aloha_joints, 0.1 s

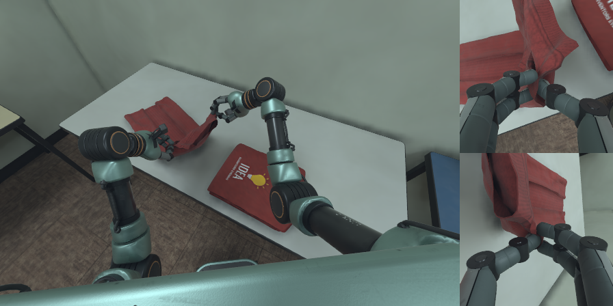R joints 34 -10 82 34 -86 -38, 658 -9 232, 37 69 -62, 48 42 77, 0, tips 0 -4 141, 12 8 145, -12 7 144. L joints 9 -5 129 13 -104 31, 514 158 229, 55 -29 -78, -79 -48 -38, 0, tips 0 6 142, 12 -7 144, -12 -7 145. Torso joints 718. Base. Head -6 54. Camera 126 -7 710, 58 -6 -81, -10 -100 0
[0.162, -0.084, 2.257, 0.226, -1.809, 0.543, 0.00, 0.000, 0.006, 0.142, 0.012, -0.007, 0.144, -0.012, -0.007, 0.145, 0.598, -0.170, 1.435, 0.596, -1.496, -0.667, 0.00, 0.000, -0.004, 0.141, 0.012, 0.008, 0.145, -0.012, 0.007, 0.144, 0.718, 0.000, 0.000, 0.000, -0.099, 0.950]

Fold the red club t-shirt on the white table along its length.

[0.165, -0.075, 2.250, 0.235, -1.805, 0.549, 0.00, 0.000, -0.015, 0.128, 0.012, 0.010, 0.136, -0.012, 0.011, 0.135, 0.602, -0.172, 1.424, 0.594, -1.492, -0.669, 0.00, 0.000, 0.017, 0.128, 0.012, -0.010, 0.135, -0.012, -0.010, 0.135, 0.718, 0.004, 0.003, 0.000, -0.100, 0.950]
